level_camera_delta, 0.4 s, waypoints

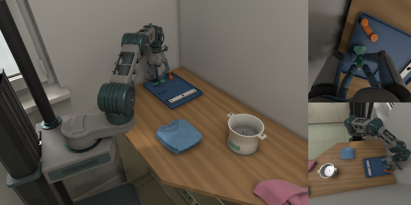R -36 740 1236, 0 100 0, 17 0 -99, 29, tips 0 -24 157, 24 0 157, 0 24 157, -24 0 157. Base. Camera 793, -5 60 80, 100 8 0

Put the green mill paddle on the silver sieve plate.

R500500500500500500490t500506500i493500500m500494500r506500500 B500500500
